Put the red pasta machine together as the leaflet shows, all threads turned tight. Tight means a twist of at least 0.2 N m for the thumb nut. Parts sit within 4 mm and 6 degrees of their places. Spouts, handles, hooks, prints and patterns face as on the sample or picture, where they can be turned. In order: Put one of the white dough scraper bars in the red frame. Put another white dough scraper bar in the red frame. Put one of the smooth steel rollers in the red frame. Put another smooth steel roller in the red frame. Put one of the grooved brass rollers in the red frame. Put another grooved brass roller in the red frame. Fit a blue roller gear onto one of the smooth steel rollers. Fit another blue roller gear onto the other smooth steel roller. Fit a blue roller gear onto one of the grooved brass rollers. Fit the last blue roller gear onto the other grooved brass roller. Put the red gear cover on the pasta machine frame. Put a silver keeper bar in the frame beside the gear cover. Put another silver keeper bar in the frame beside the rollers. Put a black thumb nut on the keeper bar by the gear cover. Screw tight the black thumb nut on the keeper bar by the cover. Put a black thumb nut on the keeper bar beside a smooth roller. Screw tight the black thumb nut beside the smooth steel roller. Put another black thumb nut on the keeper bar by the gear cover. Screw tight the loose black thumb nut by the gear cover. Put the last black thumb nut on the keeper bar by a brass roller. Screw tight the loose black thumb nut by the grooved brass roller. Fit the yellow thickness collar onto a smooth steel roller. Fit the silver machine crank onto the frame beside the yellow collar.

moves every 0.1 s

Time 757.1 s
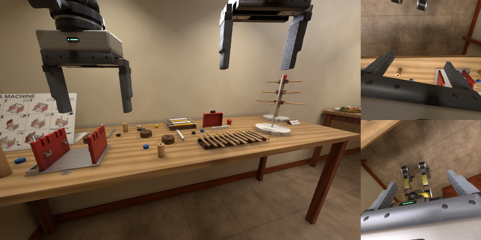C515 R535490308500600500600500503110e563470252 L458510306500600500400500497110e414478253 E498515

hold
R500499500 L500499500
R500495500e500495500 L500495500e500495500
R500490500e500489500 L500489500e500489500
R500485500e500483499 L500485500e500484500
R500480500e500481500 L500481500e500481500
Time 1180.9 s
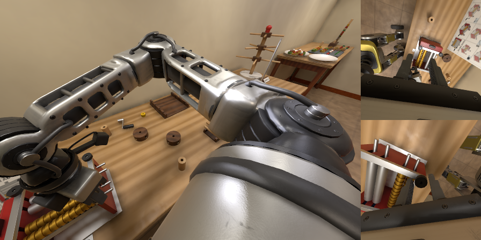C542 R446584272500600500599500485034e486518331 L403514233500600500433500574037e403488167 E448542

R500500500500443500500
R500500500500443500500
R500500500500444500500e499501499
R500500500500444500500
R500500500500443500500
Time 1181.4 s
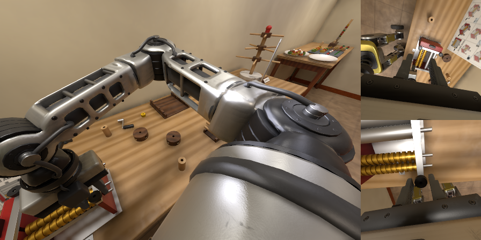C542 R446585272500600500563500578034e486520331 L403514233500600500433500574037e403489167 E448542

R500501500500443500500
R500500500500443500500
R500500500500443500500
R500500500500447500466e501499501
R500500500500466500500
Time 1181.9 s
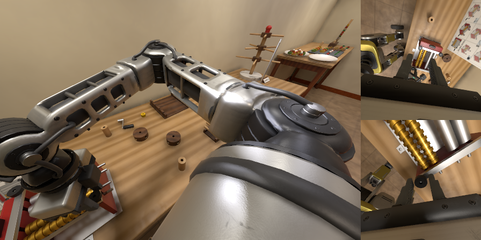C542 R446585272500600500474500596034e486522332 L403515233500600500433500574037e403489167 E448542

R500500500500490500500
R500500500500520500500
R500500500500544500500
R500500500500555500500
R500500500500557500500
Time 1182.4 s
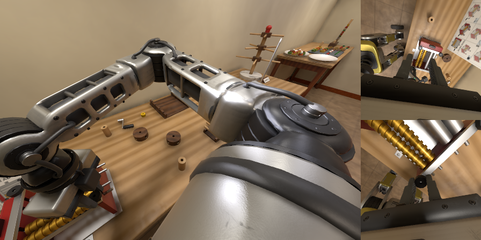C542 R446585272500600500506500600024e486521332 L403514233500600500433500574037e403489167 E448542

R500500500500557500500e499494498
R500500500500557500500
R500500500500558500500
R500500500500558500500
R500500500500557500500
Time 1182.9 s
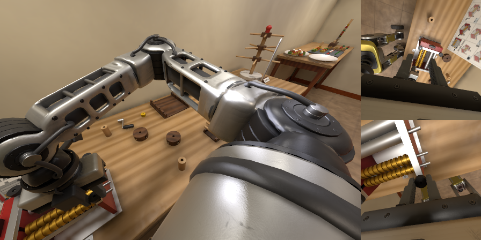C542 R446585272500600500590500543024e486520331 L403514233500600500433500574037e403489167 E448542

R500500500500557500500
R500500500500557500500e499495498
R500500500500557500500
R500500500499557500500
R500500500499557500500
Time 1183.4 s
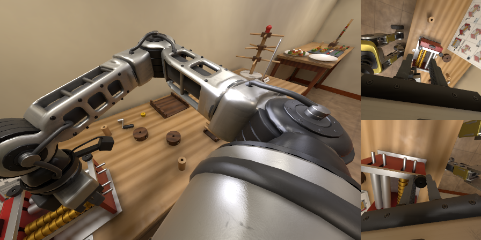C542 R446585272500600500582500443024e486518331 L403514233500600500433500574037e403488167 E448542

R500500500500557500500
R500500500500557500500e500493499
R500500500500557500500
R500500500500558500500
R500500500500558500500
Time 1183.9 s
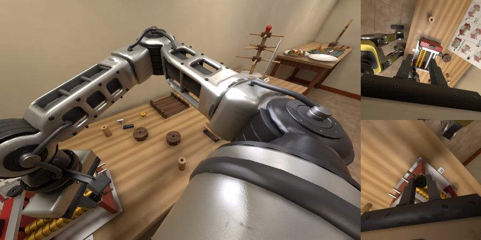C542 R446585272500600500490500400024e485516330 L403514233500600500433500574037e403489167 E448542

R500500500500557500500
R500500500500557500500
R500500500500557500500e501494500
R500500500500557500500
R500500500500557500500
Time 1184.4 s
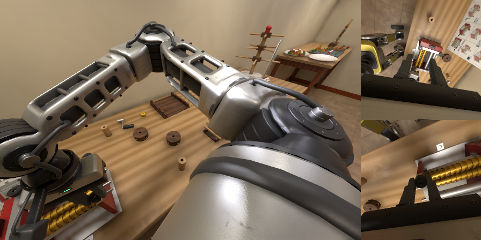C542 R446585272500600500409500459024e485514330 L403514233500600500433500574037e403489167 E448542

R500500500500557500500
R500500500500553501500e501493499
R500500500500534500500
R500500500500513500500
hold
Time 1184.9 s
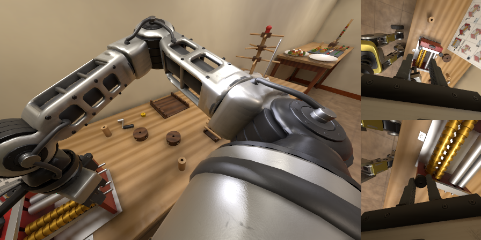C542 R446585272500600500405500530024e485512329 L403514233500600500433500574037e403489167 E448542

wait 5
R501500500
hold
hold
R501500500500499500510
R501500500500495500500
R500500500500477500500
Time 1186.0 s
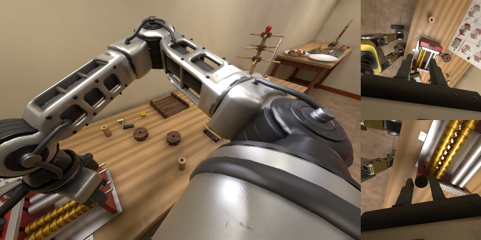C542 R446585272500600500404500528034e486512330 L403514233500600500433500574037e403489167 E448542

R499500500500458500500
R500500500500450500500
R500500500500451500500
R500500500500462500500
R500500500500475500500
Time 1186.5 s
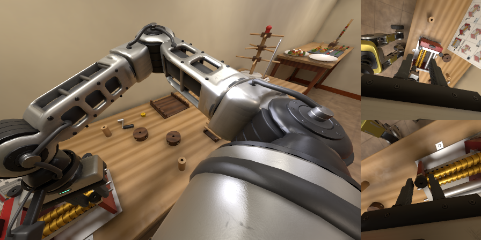C542 R446585272500600500413500451034e485515330 L403514233500600500433500574037e403489167 E448542

R500500500500481500500e501498501
R500500500500483501500
R500500500500483500500
R500500500500481500500
R500500500500469500500
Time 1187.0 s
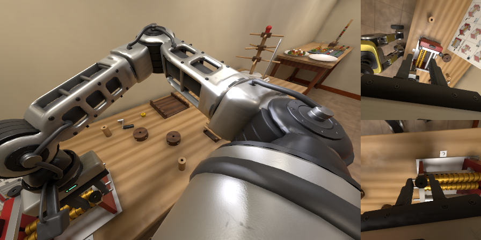C542 R446585272500600500435500424034e486515330 L403515233500600500433500574037e403489167 E448542

R500500500500458500500
R500500500500463500500
R500500500500475500500
R500500500500482500500
R500500500500483500500
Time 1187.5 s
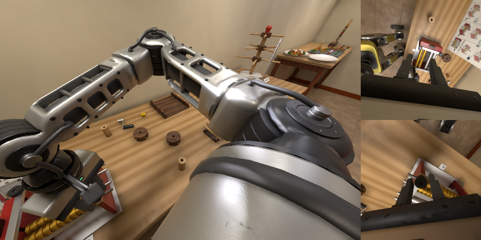C542 R446585272500600500486500401034e486516331 L403515233500600500433500574037e403489167 E448542

R500500500500483500500
R500500500500481500500
R500500500500469500500
R500500500500459500466e500500500
R500500500500470500500
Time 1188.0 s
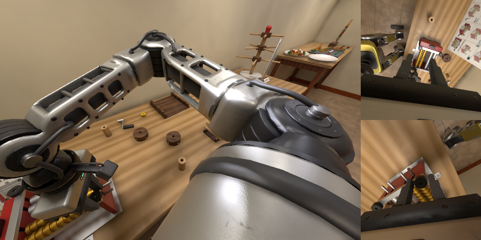C542 R446585272500600500535500406032e486517331 L403515233500600500433500574037e403489167 E448542

R500500500500488500500
hold
hold
R500500500500500500500
R500500500500503500500
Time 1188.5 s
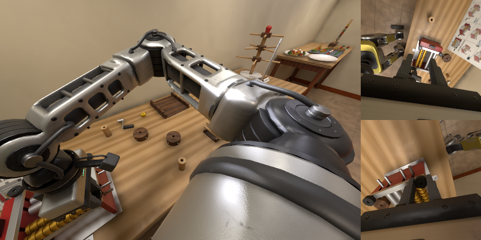C542 R446585272500600500545500411025e486517331 L403515233500600500433500574037e403489167 E448542

R500500500500524500500
R500500500500543500500
R500500500500533500500
hold
R500500500500502500500
